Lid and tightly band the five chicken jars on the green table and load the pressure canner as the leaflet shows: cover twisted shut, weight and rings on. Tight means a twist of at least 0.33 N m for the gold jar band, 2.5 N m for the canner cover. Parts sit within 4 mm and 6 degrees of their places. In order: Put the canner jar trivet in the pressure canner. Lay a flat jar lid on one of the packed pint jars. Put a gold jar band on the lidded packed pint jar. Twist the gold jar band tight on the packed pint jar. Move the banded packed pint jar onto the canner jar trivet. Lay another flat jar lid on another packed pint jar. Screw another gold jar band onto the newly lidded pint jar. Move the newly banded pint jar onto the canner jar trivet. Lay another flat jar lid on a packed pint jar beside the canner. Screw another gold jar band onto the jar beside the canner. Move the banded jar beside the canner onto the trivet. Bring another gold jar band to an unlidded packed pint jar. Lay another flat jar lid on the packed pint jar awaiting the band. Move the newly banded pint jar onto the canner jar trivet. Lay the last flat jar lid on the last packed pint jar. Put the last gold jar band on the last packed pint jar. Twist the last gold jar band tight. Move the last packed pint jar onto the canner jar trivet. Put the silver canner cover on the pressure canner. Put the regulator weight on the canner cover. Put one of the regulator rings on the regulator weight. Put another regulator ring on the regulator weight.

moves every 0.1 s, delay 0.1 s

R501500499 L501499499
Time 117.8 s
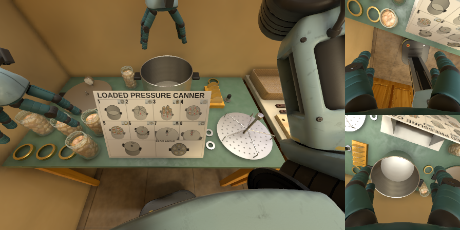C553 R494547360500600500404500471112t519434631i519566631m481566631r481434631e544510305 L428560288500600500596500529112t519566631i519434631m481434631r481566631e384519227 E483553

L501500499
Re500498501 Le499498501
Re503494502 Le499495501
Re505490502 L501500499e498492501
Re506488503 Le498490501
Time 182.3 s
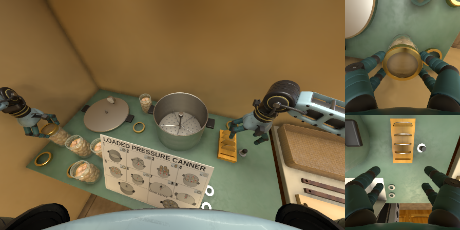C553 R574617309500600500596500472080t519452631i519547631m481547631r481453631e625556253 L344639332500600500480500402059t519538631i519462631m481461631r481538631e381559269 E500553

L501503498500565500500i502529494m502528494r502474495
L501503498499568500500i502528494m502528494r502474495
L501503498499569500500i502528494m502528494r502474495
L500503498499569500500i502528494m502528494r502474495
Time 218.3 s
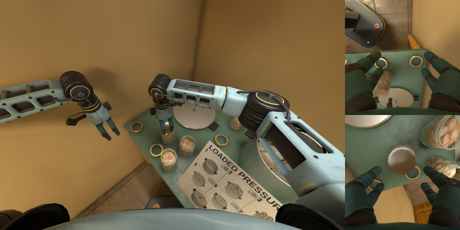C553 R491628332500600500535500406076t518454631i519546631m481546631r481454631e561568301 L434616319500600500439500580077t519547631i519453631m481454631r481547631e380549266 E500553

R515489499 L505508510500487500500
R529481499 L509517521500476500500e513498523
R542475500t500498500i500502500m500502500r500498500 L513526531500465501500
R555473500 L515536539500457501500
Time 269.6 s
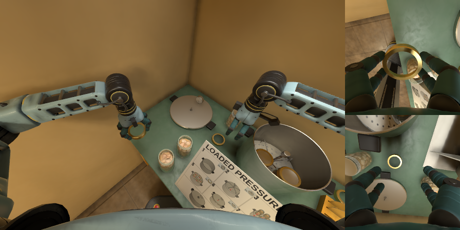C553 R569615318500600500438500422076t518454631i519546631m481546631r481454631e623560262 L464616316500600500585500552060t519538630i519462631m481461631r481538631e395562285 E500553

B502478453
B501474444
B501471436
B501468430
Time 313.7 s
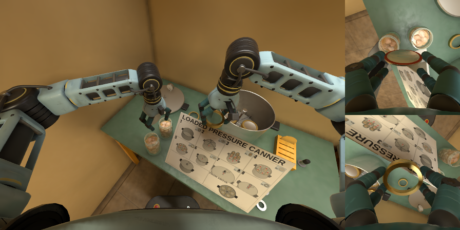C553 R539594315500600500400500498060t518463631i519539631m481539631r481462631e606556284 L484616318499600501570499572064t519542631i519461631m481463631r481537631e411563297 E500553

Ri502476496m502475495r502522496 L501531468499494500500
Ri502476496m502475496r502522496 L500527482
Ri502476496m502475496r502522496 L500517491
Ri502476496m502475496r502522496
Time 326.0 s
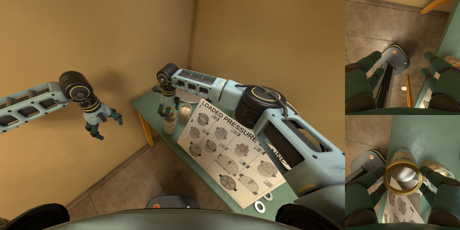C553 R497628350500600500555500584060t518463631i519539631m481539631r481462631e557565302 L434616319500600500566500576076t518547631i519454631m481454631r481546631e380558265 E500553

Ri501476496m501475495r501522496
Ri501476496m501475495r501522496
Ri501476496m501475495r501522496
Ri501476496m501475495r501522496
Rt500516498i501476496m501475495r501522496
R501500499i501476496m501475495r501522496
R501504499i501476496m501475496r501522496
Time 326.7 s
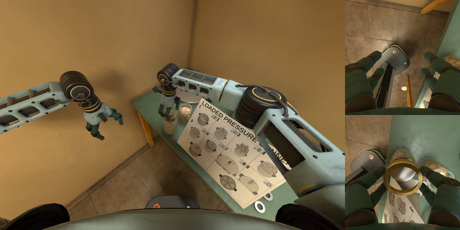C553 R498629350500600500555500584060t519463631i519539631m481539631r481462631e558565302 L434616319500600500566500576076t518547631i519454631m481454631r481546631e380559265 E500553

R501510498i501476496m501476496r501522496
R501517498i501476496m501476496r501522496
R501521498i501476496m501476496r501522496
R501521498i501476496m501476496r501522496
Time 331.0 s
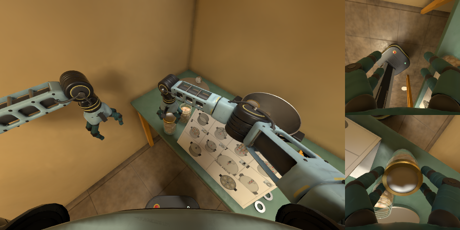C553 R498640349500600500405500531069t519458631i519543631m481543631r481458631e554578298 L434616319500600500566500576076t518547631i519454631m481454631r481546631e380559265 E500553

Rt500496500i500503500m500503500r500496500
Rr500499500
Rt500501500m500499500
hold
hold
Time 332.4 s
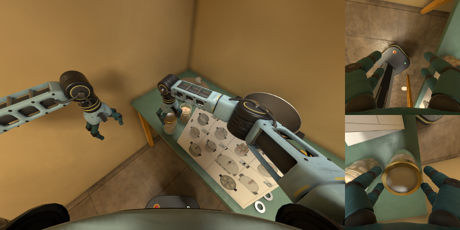C553 R498639349500600500430501429076t519455631i519546631m481546631r481454631e555576299 L434616319500600500566500576076t518547631i519454631m481454631r481546631e380559265 E500553

R501499499500432500500
R501499499500433500500
R501499498500433500500
R501499499500433500500
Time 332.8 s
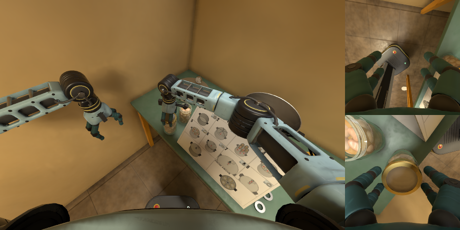C553 R498639349500600500503500400076t519455631i519546631m481546631r481454631e556574300 L434616319500600500566500576076t518547631i519454631m481454631r481546631e380559265 E500553

R501499499500432500500
R501500499500432500500
R501500498500432500500
R502499499500433500500
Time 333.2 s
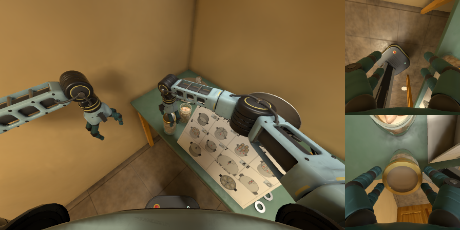C553 R497640349500600500575500434076t519455631i519546631m481546631r481454631e556572300 L434616319500600500566500576076t518547631i519454631m481454631r481546631e380559265 E500553

R502499499500433500500
R501499499500433500500
R501499499500432500500
R501499499500432500500
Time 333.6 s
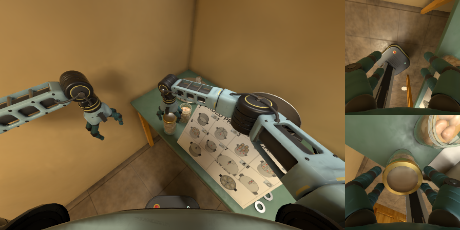C553 R498639349500600500600500509076t519455631i519546631m481546631r481454631e556571301 L434616319500600500566500576076t518547631i519454631m481454631r481546631e380558265 E500553

R501499499500433500500
R501499499500435500500t500502500i500499500m500498500r500501500
R501500499500444500500t500501500i500498500
R501500498500457500500t500507500i500494500m500494500r500506500
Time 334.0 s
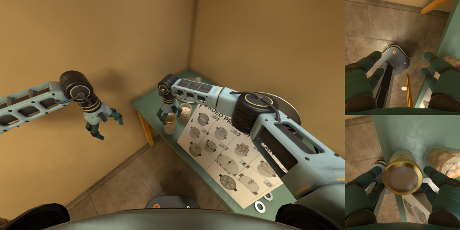C553 R498639349500600501573499569074t519456631i519546631m481545631r481455631e556570301 L434616319500600500566500576076t518547631i519454631m481454631r481546631e380558265 E500553

R501499498500474500500t500502500i500498500m500498500r500502500
Rt500509500i500488500m500488500r500512500
R501499499t500517498i500474496m500474496r500526496
Rt500526495i500461490m500461490r500538490
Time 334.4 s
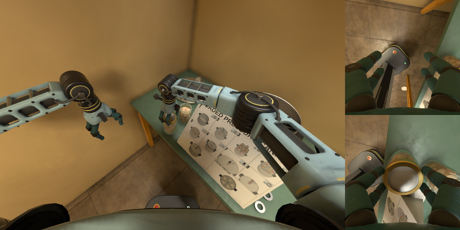C553 R498639349500600500555499583061t519463630i519539631m481538631r481462631e556569301 L434616319500600500566500576076t518547631i519454631m481454631r481546631e380558265 E500553

Rt500525494i500461489m500461488r500538489
Rm500462489
Rt499524495
Rr500536490
hold
R501499499
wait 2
R501501499500510501500
R501503499500523501500
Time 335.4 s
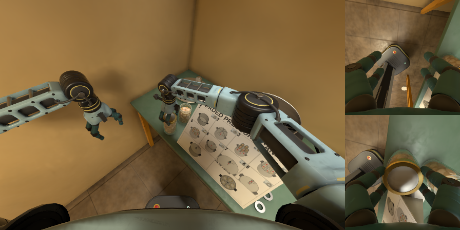C553 R498640349500600501560499580061t519463630i519539631m481538631r481463631e556569301 L434616319500600500566500576076t518547631i519454631m481454631r481546631e380559265 E500553

R501503499500541500500
R501503499500555500500
R501503499500564500500
R501503499500568501500
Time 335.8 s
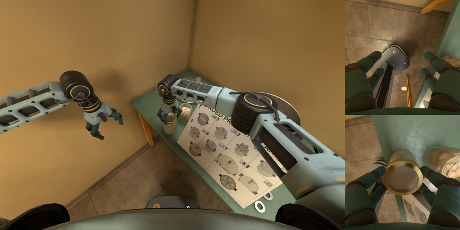C553 R498640349500600500593499538061t519463630i519539631m481538631r481463631e555570301 L434616319500600500566500576076t518547631i519454631m481454631r481546631e380559265 E500553

R501503499500568501500
R502503499500568500500e498508497
R502503499500568500500
R502503498500569500500
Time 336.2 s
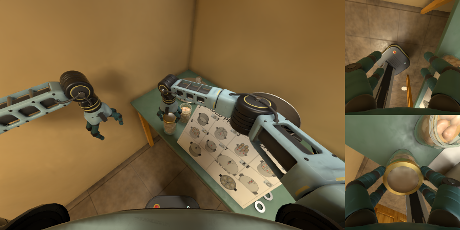C553 R498640349500600500591500459061t519463630i519539631m481538631r481463631e555572300 L434616319500600500566500576076t518547631i519454631m481454631r481546631e380559265 E500553

R502503498500569500500 L501499499
R502503498501568500500
R502504498501568500500
R502506498500568500500
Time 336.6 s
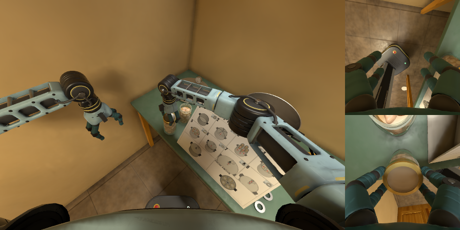C553 R498640349500600500533500406060t519463630i519539631m481538631r481463631e555573300 L434616319500600500566500576076t518547631i519454631m481454631r481546631e380559265 E500553

R501507498500568500500
R501509498500568500500
R501510498501568500500
R501511498500568500500
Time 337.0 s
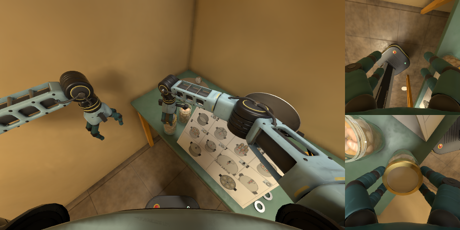C552 R497641350500600500446500416060t519463630i519539631m481538631r481462631e554575300 L434616319500600500565500576076t518547631i519454631m481454631r481546631e380559266 E500553

R501511498500569500500
R501511498500569500500
R501511498500568500500
R501511498499566500500
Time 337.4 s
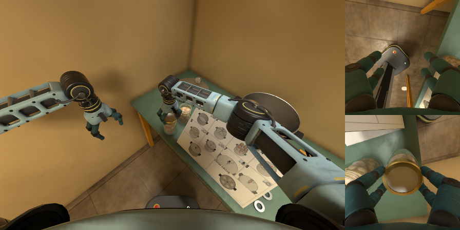C552 R497641350499600501404500472060t519463630i519539631m481538631r481462631e554577300 L434616320500600500566500576076t518547631i519454631m481454631r481546631e380559266 E500553

R501511498499557500500
R502511499499545499500
R502510499500528499500
hold
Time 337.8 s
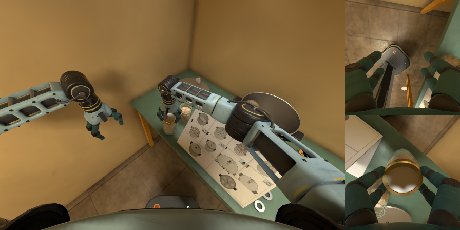C552 R497641350500600501404500526060t519463630i519539631m481538631r481462631e554578299 L434616320500600500565500576076t518547631i519454631m481454631r481546631e380559266 E500553

hold
R503511499499503500500
hold
hold
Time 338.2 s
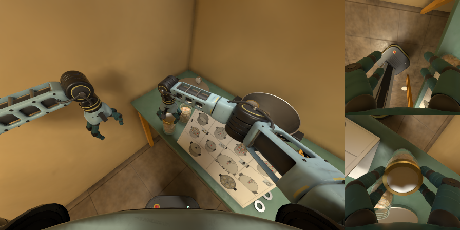C552 R497641350500600501405499530060t519463630i519539631m481538631r481462631e554578299 L434616320500600500566500576076t518547631i519454631m481454631r481546631e380559266 E500553

R503506499
R503501499
R503493499
R503484499e503498501
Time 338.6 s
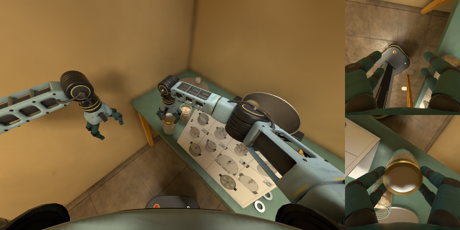C553 R498640349500600500405500531061t519463630i519539631m481538631r481462631e555578298 L434616319500600500566500576076t518547631i519454631m481454631r481546631e380559265 E500553

R504471498
R504459497500499500500
R508444497500497500500
R512433497500495500500
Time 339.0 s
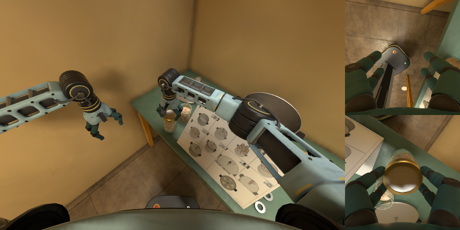C553 R499629349500600500405500530060t519463630i519539631m481538631r481462631e558574299 L434615319500600500566500576076t518547631i519454631m481454631r481546631e380558264 E500553

R516424498500494500500
R520421497500493500500
R522418497500492500500
R523417496500491499500e514451505
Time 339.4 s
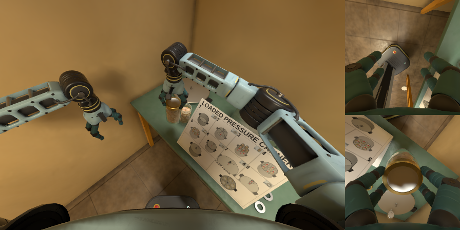C553 R504603348500600501403499523060t519463630i519539631m481538631r481462631e564564302 L434615319500600500566500576076t518547631i519454631m481454631r481546631e380558264 E500553

R524417496499490499500e516439502 Le501500503
R527419496499489499500e518432496
R532422496499487500500e520432490
R539428496499484500500e523437484
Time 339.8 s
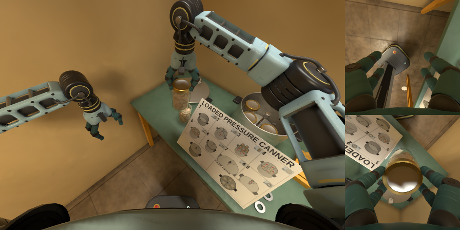C553 R515573347501600501400500507060t519463630i519539631m481538631r481462631e571543301 L434616319500600500566500576076t518547631i519454631m481454631r481546631e380558264 E500553

R551443495500480500500e532446479
R562459494500475500500e540458475
R572476493500471500500e549477474
R579487493499468500500e551493474
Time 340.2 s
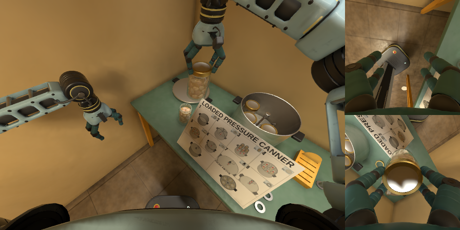C553 R535561346500600501403500477060t519463630i519539631m481538631r481462631e584528293 L434616319501600500566500576076t518547631i519454631m481454631r481546631e380558265 E500553

R583495492499467500500
R584500492499466500500
R583506492499466499500
R581511492500466499500
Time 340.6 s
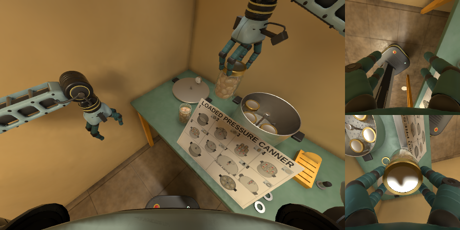C553 R563562344500600500419500441060t519463630i519539631m481538631r481462631e602531284 L434616319500600500566500576076t518547631i519454631m481454631r481546631e379558264 E500553

R581515492500467499500
R580518492500470499500
R580520492500475499500
R580521492500482499500
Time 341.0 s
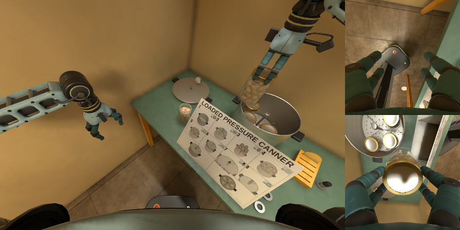C553 R591569341499600501444500417060t519463630i519539631m481538631r481462631e613538273 L434616319500600500566500576076t518547631i519454631m481454631r481546631e379558265 E500553

R580521492500489499500
R580520492
R579520492500498499500e510507484
R578521492e507506489
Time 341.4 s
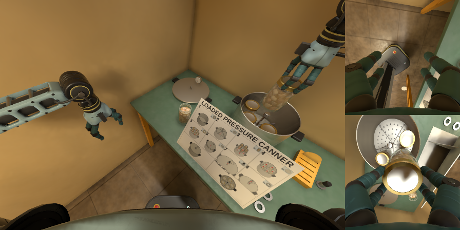C553 R618577339499600500450500413060t519463630i519539631m481538631r481462631e619543266 L434615319500600500566500576076t518547631i519454631m481454631r481546631e379558265 E500553

R574521492e504505494
R567521493e501505501
R551518494e499504503
R533514495e499504503
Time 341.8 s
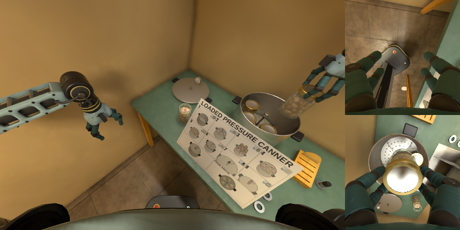C553 R639586337499600500450499413060t519463630i519539631m481538631r481462631e620545264 L434616319500600500566500576076t518547631i519454631m481454631r481546631e378558265 E500553

R516507496e499502502
Re499500502
R501498498
hold
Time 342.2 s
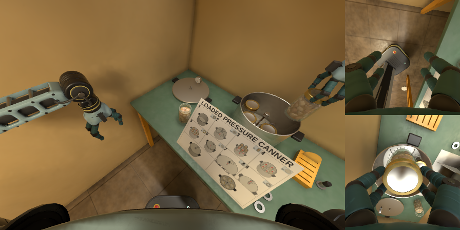C553 R642587337500600500450500413060t519463630i519539631m481538631r481462631e620545264 L434615319500600500566500576076t518547631i519454631m481454631r481546631e379558265 E500553

hold
hold
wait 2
R496495498
R495495498
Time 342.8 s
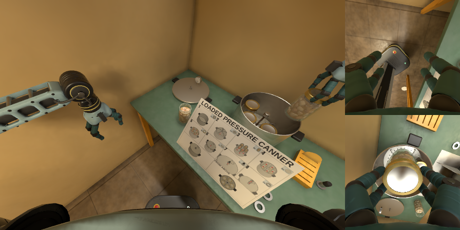C553 R642587337500600500450500413060t519463630i519539631m481538631r481462631e620545264 L434615319500600500566500576076t518547631i519454631m481454631r481546631e379558265 E500553

hold
hold
hold
R498502498
R498510499
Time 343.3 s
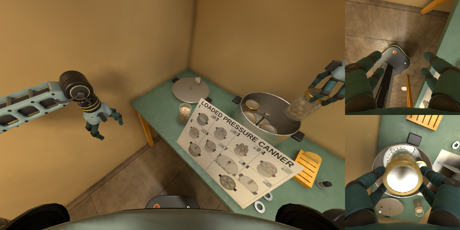C553 R642587337500600500450500413060t519463630i519539631m481538631r481462631e620545264 L434615319500600500566500576076t518547631i519454631m481454631r481546631e379558265 E500553

R499524499
R499537499
R499550499
R498558499
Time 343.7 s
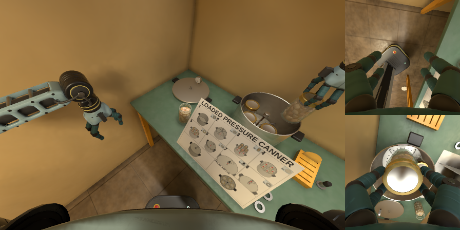C553 R642597337500600500450500413060t519463630i519539631m481538631r481462631e621549263 L434615319500600500566500576076t518547631i519454631m481454631r481546631e379558265 E500553

R498562498
R498562498
R499558497
R499551498
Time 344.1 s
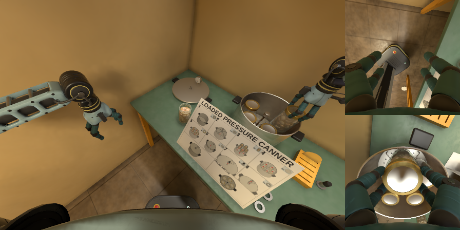C553 R642620338500600500450500413060t519463630i519539631m481538631r481462631e620555264 L434615319500600500566500576076t518547631i519454631m481454631r481546631e379558265 E500553

R499540498
R498528498i501462490m501463489r501537489
R498516498
R499509498t499518497i501471494m501471494r501529494
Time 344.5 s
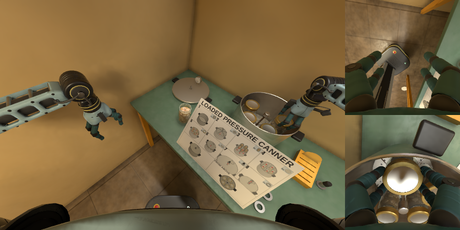C553 R642635337500600500450500413061t519463630i519539631m481538631r481462631e619559266 L434615319500600500566500576076t518547631i519454631m481454631r481546631e379558265 E500553

Rt500506499i500490499m500490499r500510499
R499500499t500499500i500501500m500501500r500499500
Rt500497500i500503500m500503500r500497500
Rt500496500i500505500m500505500r500495500
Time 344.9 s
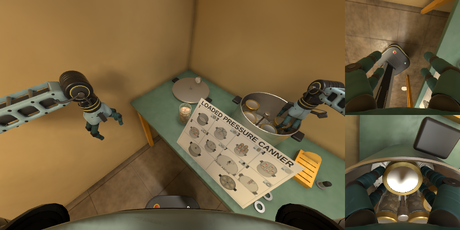C553 R642636338500600500450500413065t519460630i519541631m481540631r481460631e619560267 L434615319500600500566500576076t518547631i519454631m481454631r481546631e379558265 E500553

Rt500493500i500507500m500507500r500493500
Rt499494501i500505500r500495500
Rt499497501i500502500m500503500
hold
